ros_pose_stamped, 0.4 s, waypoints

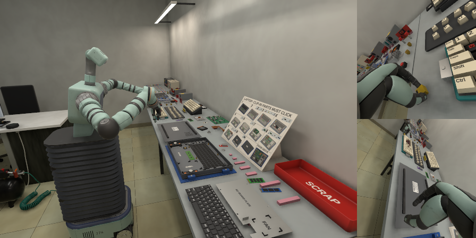R 453 -245 161, 0 0 -100, 58 82 0, 13, tips 13 21 104, 13 58 105, 5 36 63. L 525 588 19, 0 1 -100, -83 -56 0, 5, tips 13 -28 104, 14 -53 105, 5 -37 54. Base. Camera 317 -1350 534, 23 92 -32, 97 -25 -3
right_pose: {position: {x: 0.4530, y: -0.2452, z: 0.1613}, orientation: {x: 0.302, y: 0.953, z: 0.001, w: 0.001}}
right_gripper: {position: 0.0130}
right_thumb: {thumb_x: 0.0130, thumb_y: 0.0215, thumb_z: 0.1043}
right_index: {index_x: 0.0131, index_y: 0.0576, index_z: 0.1051}
right_middle: {middle_x: 0.0053, middle_y: 0.0365, middle_z: 0.0627}
left_pose: {position: {x: 0.5248, y: 0.5881, z: 0.0188}, orientation: {x: -0.883, y: 0.469, z: 0.002, w: 0.002}}
left_gripper: {position: 0.0046}
left_thumb: {thumb_x: 0.0129, thumb_y: -0.0279, thumb_z: 0.1041}
left_index: {index_x: 0.0139, index_y: -0.0534, index_z: 0.1047}
left_middle: {middle_x: 0.0051, middle_y: -0.0368, middle_z: 0.0538}
base: {forward: 0.0000, left: 0.0000, turn_left: 0.000}

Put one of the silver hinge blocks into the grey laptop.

right_pose: {position: {x: 0.4862, y: -0.2466, z: 0.1398}, orientation: {x: 0.442, y: 0.897, z: 0.001, w: 0.000}}
right_gripper: {position: 0.0132}
right_thumb: {thumb_x: 0.0131, thumb_y: 0.0213, thumb_z: 0.1043}
right_index: {index_x: 0.0130, index_y: 0.0575, index_z: 0.1052}
right_middle: {middle_x: 0.0055, middle_y: 0.0365, middle_z: 0.0628}
left_pose: {position: {x: 0.5274, y: 0.5571, z: 0.0731}, orientation: {x: -0.847, y: 0.532, z: 0.002, w: 0.002}}
left_gripper: {position: 0.0000}
left_thumb: {thumb_x: 0.0149, thumb_y: -0.0399, thumb_z: 0.1001}
left_index: {index_x: 0.0152, index_y: -0.0420, index_z: 0.1010}
left_middle: {middle_x: 0.0051, middle_y: -0.0378, middle_z: 0.0529}
base: {forward: 0.0001, left: 0.0000, turn_left: 0.000}
